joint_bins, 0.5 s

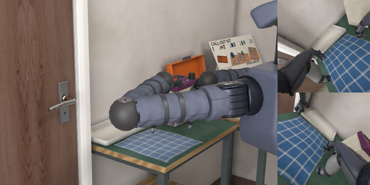R joints 79 14 -85 111 46 -84 71, 467 80 54, 0 -1 -100, 91 41 0, 60, tips 15 9 124, 23 84 125, 6 84 126, -10 41 66, -21 40 59. L joints 79 77 -77 139 55 -81 71, 434 280 95, 1 0 -100, -99 -14 -1, 60, tips 15 -9 124, 24 -84 125, 6 -84 125, -10 -40 66, -21 -40 59. Torso joints 581. Base. Camera -884 1220 687, 79 -55 -27, -57 -82 0

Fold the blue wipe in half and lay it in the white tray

121 115 123 101 119 142 121 159 128 128 128 128 128 128 128 128 128 128 128 128 128 128 128 97 134 111 123 87 156 140 160 128 128 128 128 128 128 128 128 128 128 128 128 128 128 128 128 128 128 128
